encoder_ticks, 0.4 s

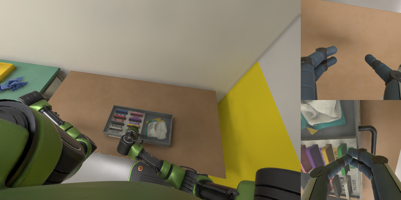R joints -72 2 93 -48 -79 -107, 314 158 948, 17 0 -99, -99 -1 -17, 0, tips 0 -6 143, 12 3 146, -12 3 145. L joints 62 16 96 -20 -77 -151, 296 712 1052, 0 0 -100, -5 100 0, 54, tips 0 36 145, 12 -35 147, -12 -35 146. Torso joints 793. Base. Camera 100 16 1784, 52 10 -85, 19 -98 0
1233,2074,3108,1507,1145,833,0,0,-6,143,12,3,146,-12,3,145,2758,2232,3136,1823,1173,330,54,0,36,145,12,-35,147,-12,-35,146,793,0,0,2048

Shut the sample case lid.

1233,2077,3074,1503,1166,856,0,0,-5,144,12,3,146,-12,2,145,2757,2234,3133,1823,1173,331,55,0,37,145,12,-35,147,-12,-35,146,792,0,0,2048
